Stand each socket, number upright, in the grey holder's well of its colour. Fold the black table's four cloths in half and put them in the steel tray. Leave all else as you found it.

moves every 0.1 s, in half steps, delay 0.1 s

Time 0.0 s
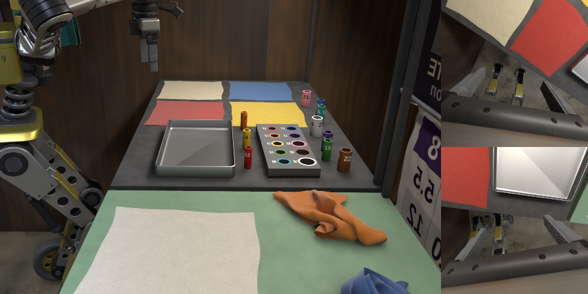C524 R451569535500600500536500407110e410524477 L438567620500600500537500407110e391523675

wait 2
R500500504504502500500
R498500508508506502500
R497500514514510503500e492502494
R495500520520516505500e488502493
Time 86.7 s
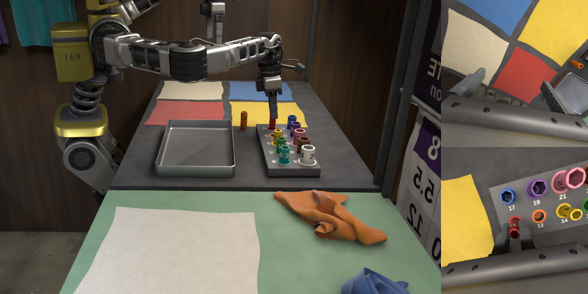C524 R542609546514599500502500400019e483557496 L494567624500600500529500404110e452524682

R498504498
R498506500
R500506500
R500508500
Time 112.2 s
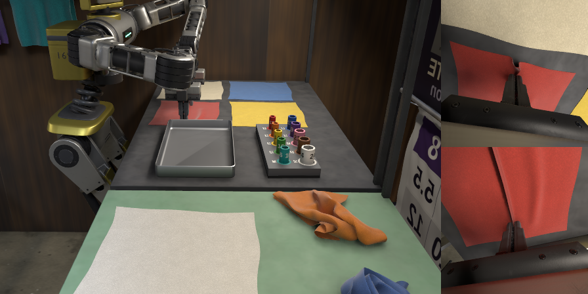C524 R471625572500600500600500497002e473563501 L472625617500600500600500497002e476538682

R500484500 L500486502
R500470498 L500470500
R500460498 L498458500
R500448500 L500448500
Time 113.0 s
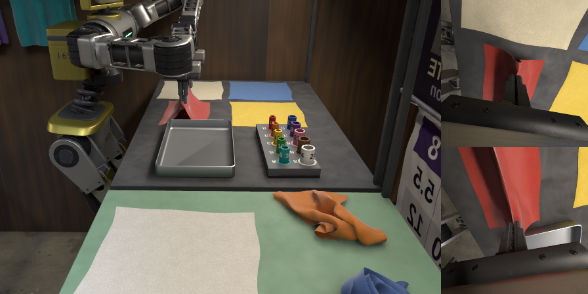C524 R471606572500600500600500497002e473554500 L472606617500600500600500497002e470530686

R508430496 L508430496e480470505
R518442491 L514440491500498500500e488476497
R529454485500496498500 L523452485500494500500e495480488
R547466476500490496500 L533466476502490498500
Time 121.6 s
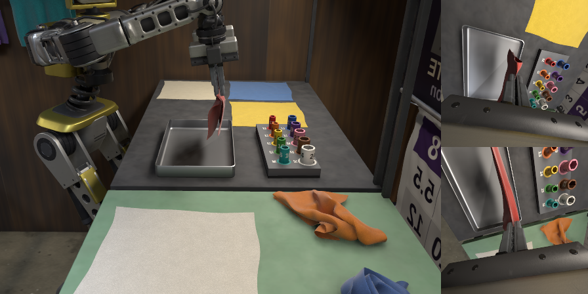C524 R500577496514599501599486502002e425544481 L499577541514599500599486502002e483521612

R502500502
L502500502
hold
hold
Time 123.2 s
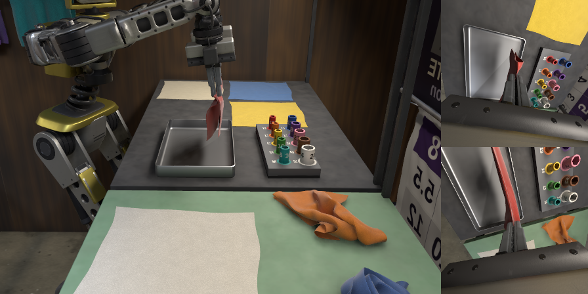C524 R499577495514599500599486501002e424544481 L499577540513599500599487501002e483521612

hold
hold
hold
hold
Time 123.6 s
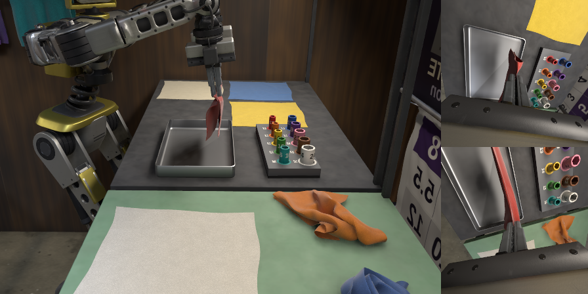C524 R499577495514599500599486501002e424544481 L499577540513599500599487501002e483521612

hold
hold
hold
hold
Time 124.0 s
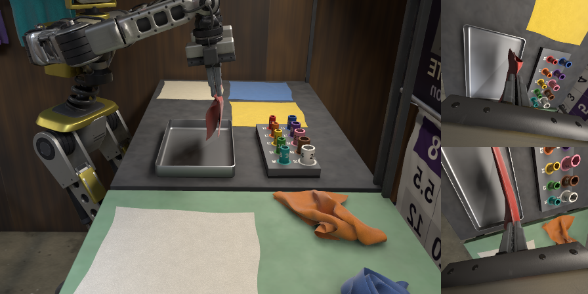C524 R499577495514599500599486501002e424544481 L499577540513599500599487501002e483521612

hold
hold
hold
hold
R506502500 L508502502500500498500
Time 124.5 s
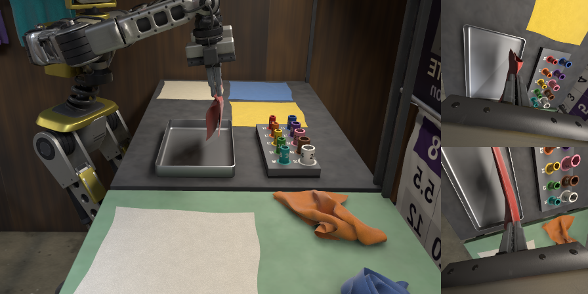C524 R499577495514599500599486501002e424544481 L499577540513599500599487501002e483521612

R514506501500500498500 L516506501
R524510501 L524510501502500496500
R530510501500500496500 L528510503
R532510500500500494500 L530510503500500496500
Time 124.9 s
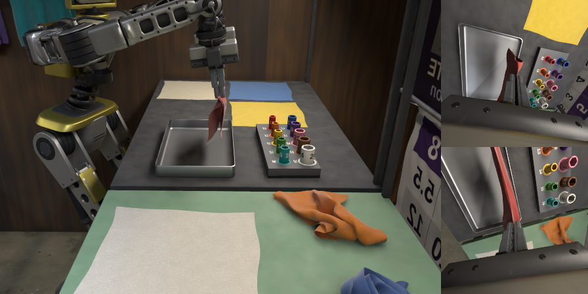C524 R502578496515599501599485501002e426544483 L502578540515599500599485501002e483521612

R534512502500498494500 L534512502500498494500
R534512500500498494500 L534514502500498494500
R536512500500500494500 L532514502500500494500
R534512500500500494500 L534510502500500494500
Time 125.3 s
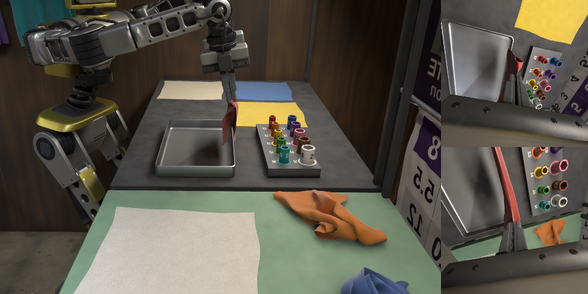C524 R510580496519598501598481502002e430546486 L509581541519598500598481502002e484524611

R534512500 L532512502500500496500
R532514500498500496500 L530514501502498494500
R528516501498500494500 L526516503502498494500
R516522501 L516522501
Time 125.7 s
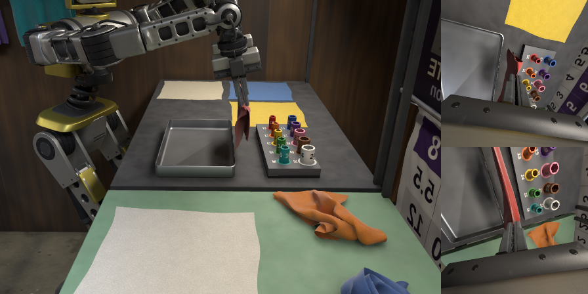C524 R517583496522598501598478502002e435547491 L516583541523597501597477503002e485526610

R508526502500500498500 L508526502
R500530500 L500528500
R490528498 L490528500
R480524497500500498500 L480526501500500498500
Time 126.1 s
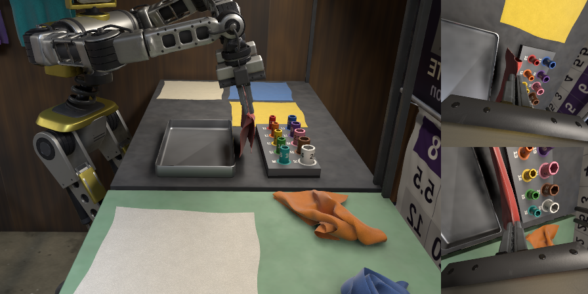C524 R519589497524597501597476503002e436550491 L518589541524597501597476503002e486529610

R476520499 L476520499500500496500
R470516499500500496500e466506466 L470516499
R468514500 L468514500500500498500
R466514498500500498500 L466512500
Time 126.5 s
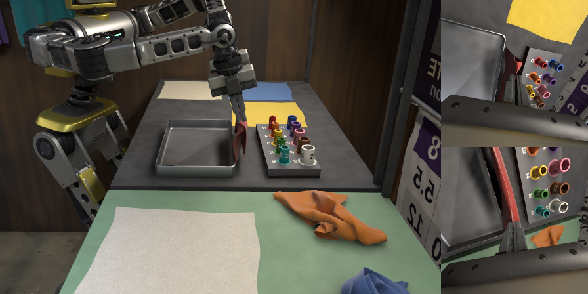C524 R514594496526597500597474503002e430553485 L513594541526597501597474503002e487528611

R468514498502500498500 L466512500500500498500
R468512500502500498500 L468512500500500496500
R468512500500500498500 L470512499
R474510499 L474510501502500498500
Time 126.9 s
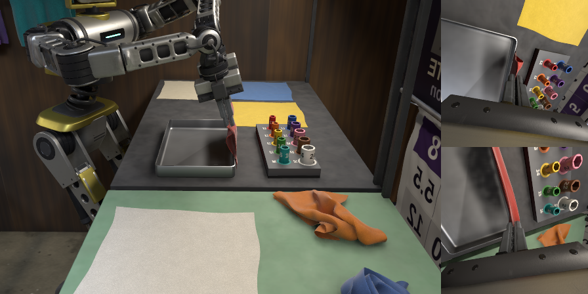C524 R507597496528596501596472503002e422555479 L506596541528596500596472503002e486527611

R480508499500500498500 L480508501
R488506499 L486506501
R492504498 L492504500
L496502500
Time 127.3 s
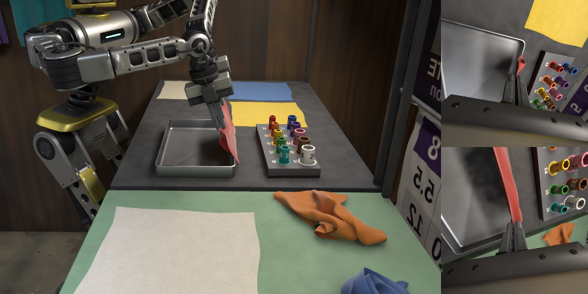C524 R502598496529596501596471503002e418556475 L501598541529596501596471503002e485526610

hold
hold
hold
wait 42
R494504498500500498500 L494504500500500498500
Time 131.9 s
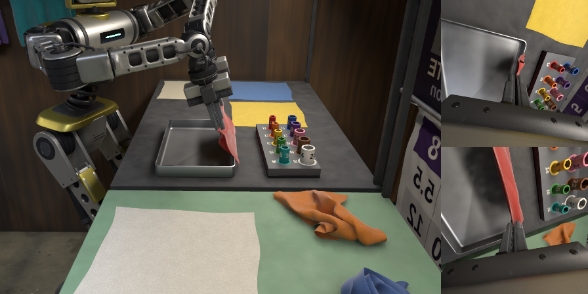C524 R502599496529596501596471503002e417556475 L501599541529596501596471503002e485526610

R488510499 L488510501
R482516499500502498500 L484516499500500496500
R480520501500500496500 L480520501500500496500
R478522499500500496500 L478522501500500496500e489494489
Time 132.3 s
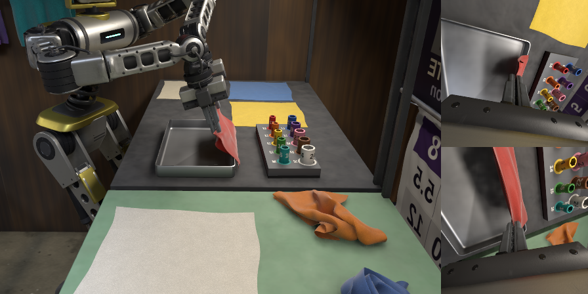C524 R499601496531595501595469502002e415557474 L498601541531595501595469503002e485526609

R478522499500500496500 L476522499502500496500e489496487
R478520499500500496500 L476520499502500496500e493502486
R476522499500500496500 L476522499e493502488
R476522499 L478522499500500496500e493502488
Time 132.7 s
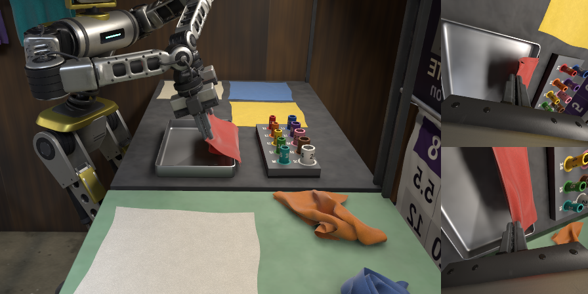C524 R494606496534594501594466502002e409560471 L493606541534594501594466503002e483526606

R478520499500500498500 L478520499e493502488
R478520499500500496500 L478522501500500496500
R478522499500500496500 L478522501
R478520499500500496500 L476520499500500496500
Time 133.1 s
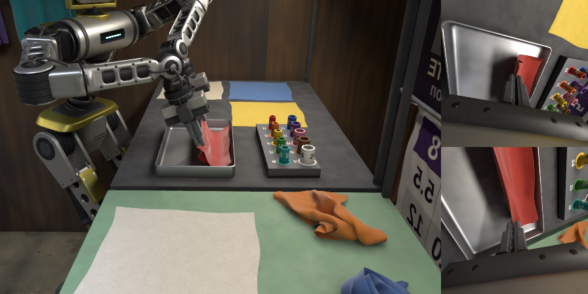C524 R489611496536593501593464503002e403562469 L488611541536593501593464503002e481527603

R476520499500500496500 L476520499502500496500
R476520499500500496500 L476520501502500496500
R476522499500500496500 L476520501500500496500
R476520499 L478520499500500496500
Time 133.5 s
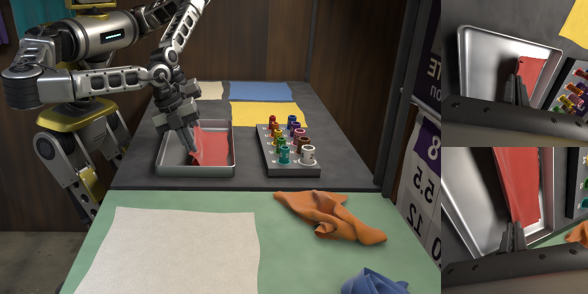C524 R484615496539592501592461503002e397564467 L482615540539592501592461503002e479528599

R476518499500500498500e476498495 L478518499
R480516499500500496500 L480516501500500498500
R484512499 L482514501500500496500e500514490
R486512499500500498500 L484512501e504518494
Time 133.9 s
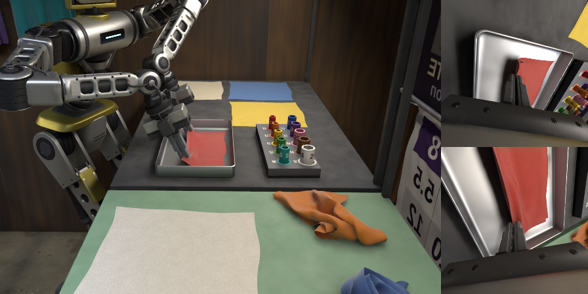C524 R479619496541591501591459503002e391565466 L478619540541591501591459503002e477529596

R490510498 L488508501e504516496
R492506500 L492506500e502510496
R496504498500502498500 L496504500500500498500e500506496
R498502498 Le498500498
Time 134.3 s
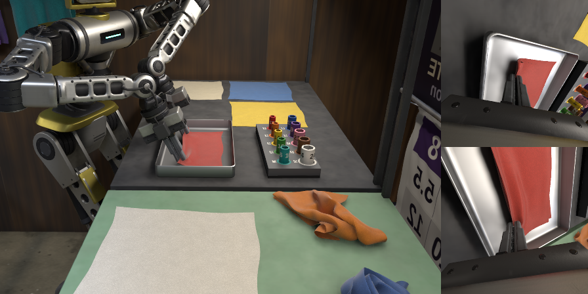C524 R477621495542591501591458503002e388565465 L475621540542591501591458503002e478532595

R498500498500500500500
hold
R502500500
R502500500500500500514 L500500500500500500514
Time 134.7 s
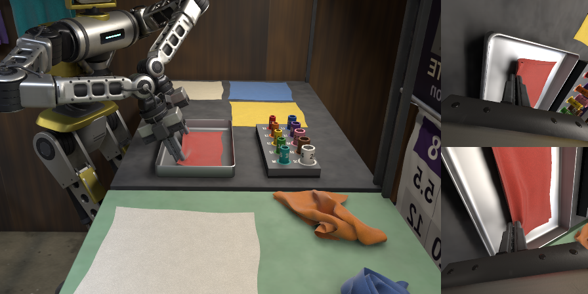C524 R476621495542591501590457502002e387565465 L475621540543590501590457503002e478532594

hold
hold
hold
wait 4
R496494500 L496492500
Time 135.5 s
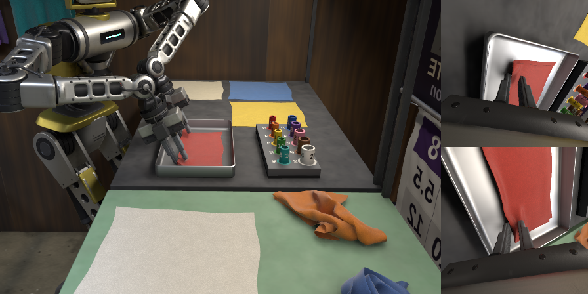C524 R476621495543591501590457502016e387565465 L475621540543590501590457503016e478532594

R490488500 L490486500
R484480499 L486478501
R482472499 L482472499
R480462499 L480464499500500502500
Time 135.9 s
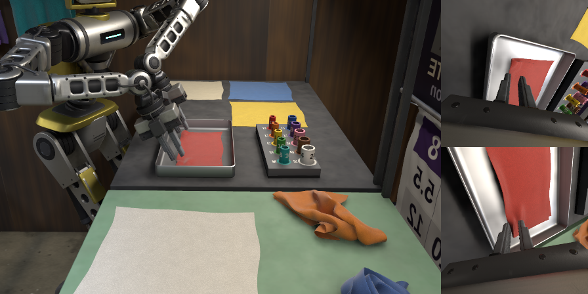C524 R474618495542591501590458502016e385564465 L473617540543590501590457503016e477530595

R480456501500500504505 L480456499500500504505
R486446501501500514500 L486444501501500512500
R498438502499500522507 L498436502501500520504
R512438507499502524500 L516440507501502524500
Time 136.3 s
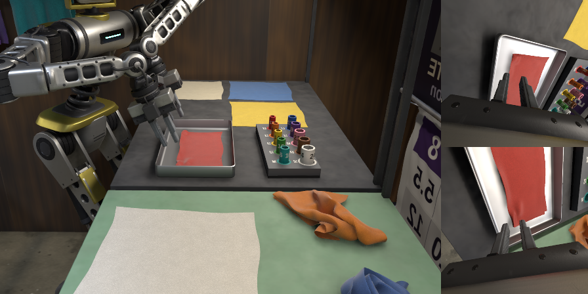C524 R470607495536593501593464502025e384561465 L469606540537593501593463502025e477526598

R525448515501506522503 L533448512501506524503
R539468522503510518500 L555466521501510518500
R552486529503514514504e581482524 L575484528503514512503
R560494535500516510500e584484530 L586492532502516510500
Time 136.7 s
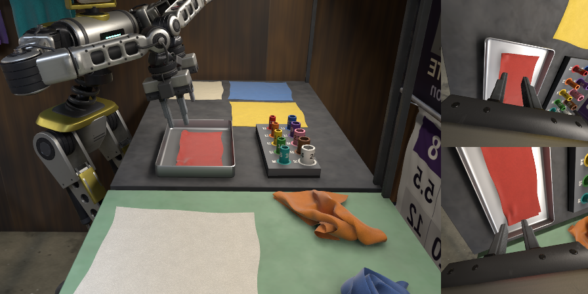C524 R477597499522598501598478497032e399556467 L479597544522598500597478496031e484525610

R564496537500518510503e582486536 L590494534502516510503
R562498537500518510500 L590496536503518512500
R562496537502516510503 L588496534503518512503
R562494537502516510500 L588494532502516510500
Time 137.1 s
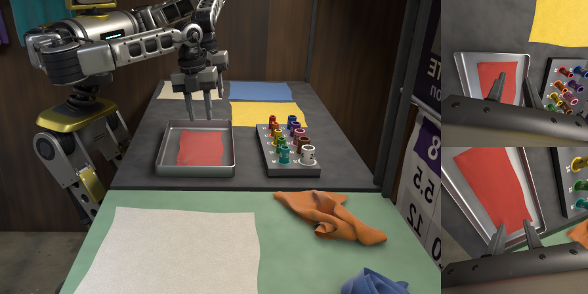C524 R491596507513599499598487483038e417553475 L499595552513599499598487483037e491529622

R562494537500516510500 L588494532502516508503
R560496537500516508500 L582496530502516508500
R554496533502514508505 L575498526500516508500
R547494528502512506500 L565498523500514508500
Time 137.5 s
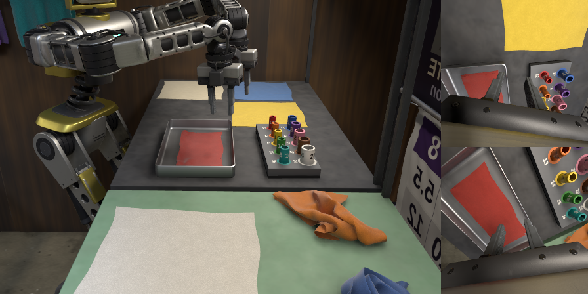C524 R504595516505600499596495471043e433551488 L517594559506600500596494472040e494534628

R541494524500510506500 L555498519502510506503
R533496520500508504500 L545498514502508504500
R525498517500508502500 L535498512500508504500
R517498511500506502500 L522498509
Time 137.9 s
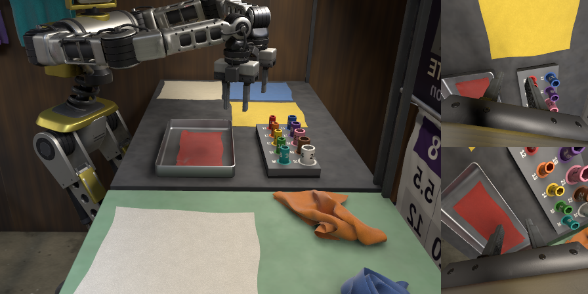C524 R512594521501600500593499464043e443550501 L529594563501600500593499464043e495538627

R510498505 L514498505500502500500
R506500502
L502500498
hold
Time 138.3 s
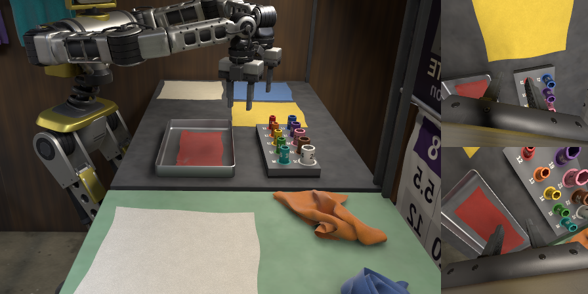C524 R515594522500600500593500463043e445550506 L531594564500600500593500463043e495539626

hold
B500500501
B502500509
B504500524
L502502504 B506500540
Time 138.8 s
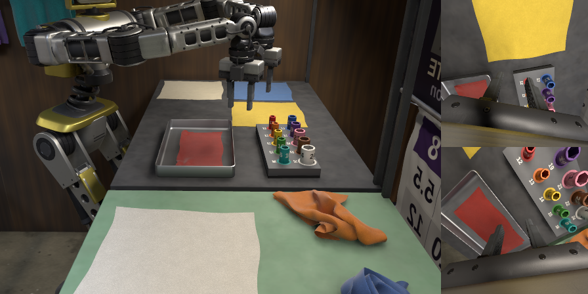C524 R515594523500600500593500464043e446550506 L532594565500600500593500464043e495539627

R502500504 B508501553
B510501562
L500500502 B511500566
B510500565
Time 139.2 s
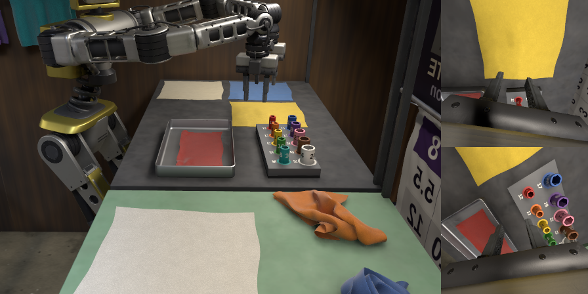C524 R528594542500600500598500478043e463550515 L538594586500600500598500478043e492539642

B509501560
B508501551
B506500538
B504500522
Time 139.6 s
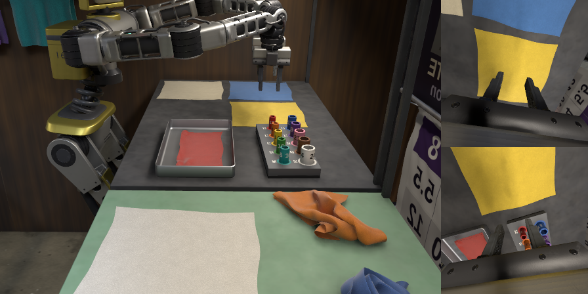C524 R540594568500600500600500497043e480550528 L541594613500600500600500497043e486539659

R498500496 L500498496
L502500496
L500500496
hold
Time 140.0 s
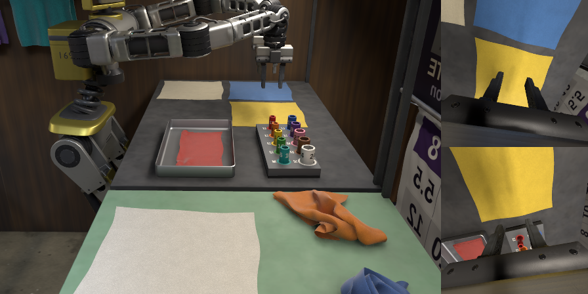C524 R541594573500600500600500501043e483550531 L542594618500600500600500501043e484539662

hold
hold
hold
R500508500 L500510500
R500518502 L500520502
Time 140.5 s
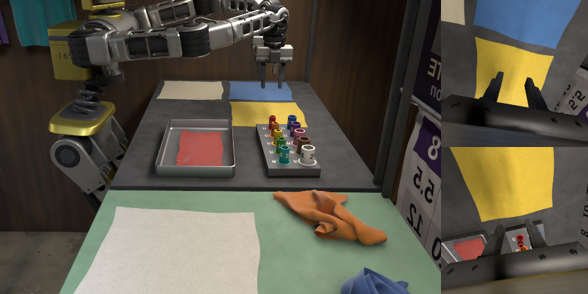C524 R541594573500600500600500501043e483550531 L541594617500600500600500501043e484539662

R502532502 L500532504
R502540502 L500542504
R500552502 L500554504
R500560502 L500560506
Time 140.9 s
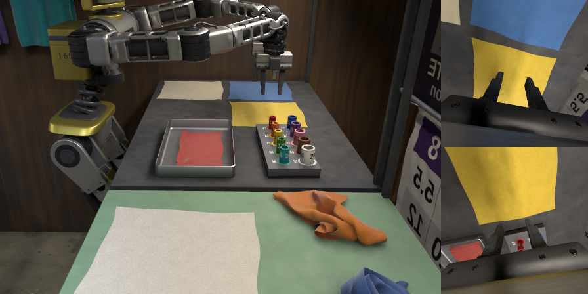C524 R542600573500600500600500501043e484553531 L541600618500600500600500500043e485542663

R500562502 L500562506
R500560504 L502560506
R500554502 L502554504
R500546502 L500546504
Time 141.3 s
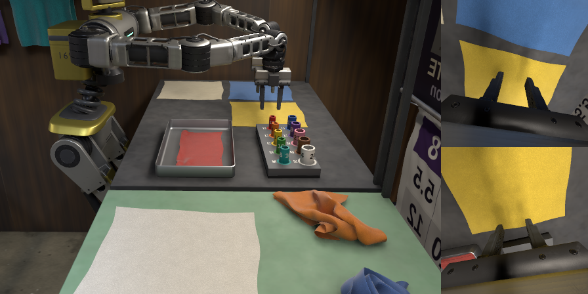C524 R542614573500600500600500500043e484560530 L542614619500600500600500501043e486549664

R500536502 L500536502
R500528502 L500528502
R500520500 L500520502
R502512500 L500512502
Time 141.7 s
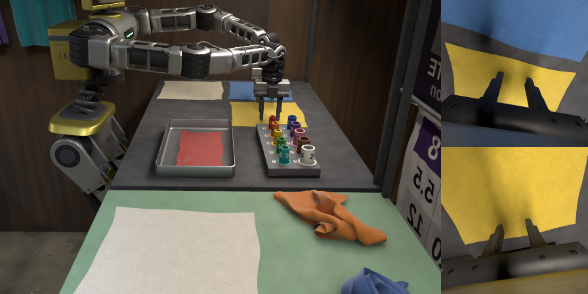C524 R542622574500600500600500501043e483565531 L542623620500600500600500501043e486553664

R500506500
L500502500
hold
hold
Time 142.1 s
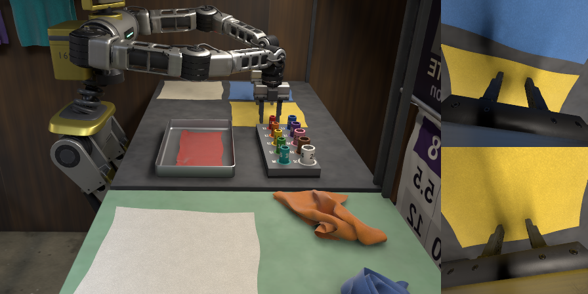C524 R542624574500600500600500501043e483566531 L542624620500600500600500501043e486554664

hold
R500502500 L500502500
R500504500 L500504500
R500506500 L500506500
R500506500 L500508500
L500510500
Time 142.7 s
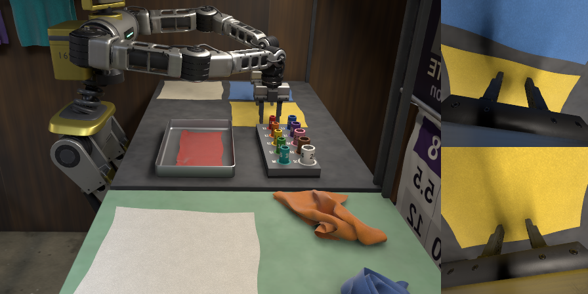C524 R542625574500600500600500501043e483566531 L542625620500600500600500501043e486554663

hold
R500506500
L500508500
hold
R500508500
hold
R500506500
hold
R500506500500502500496 L500508500500502500495
hold
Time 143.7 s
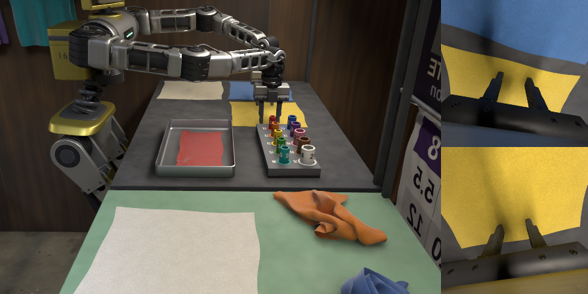C524 R542625574500600500600500501043e483566532 L542625620500600500600500501043e486554663

L502508500500500500500
hold
R502508500500500500494 L500508500500500500494
hold
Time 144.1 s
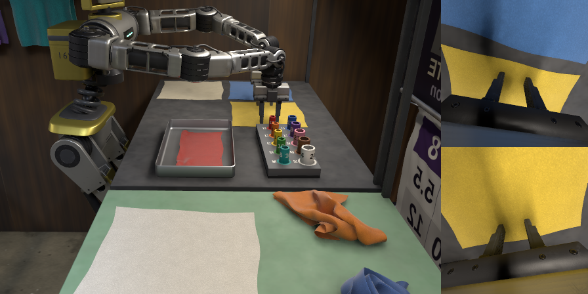C524 R541625574500600500600500500039e483566532 L542625620500600500600500500039e486554663

R502508500500500500494 L502508500500500500495
hold
R502508500500500500494 L502508500500500500494
hold
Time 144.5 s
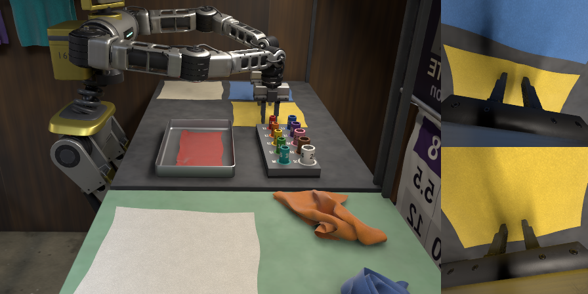C524 R541625574500600500600500500029e483566532 L542625620500600500600500500029e486554663

R502508500500500500495 L502508502500500500494
hold
R502506500500500500494 L502508502500500500494
hold
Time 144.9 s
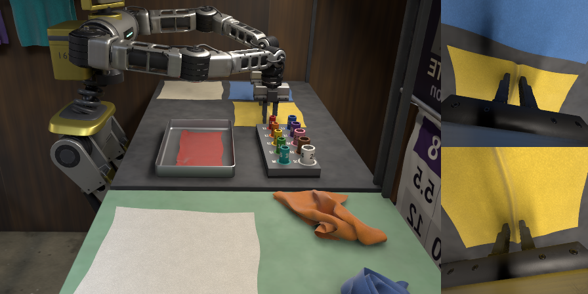C524 R541625574500600500600500500019e483566532 L542625620500600500600500500019e486554663

R502508500500500500495 L500508502500500500495
hold
R502508500500500500495 L502508502500500500495
hold
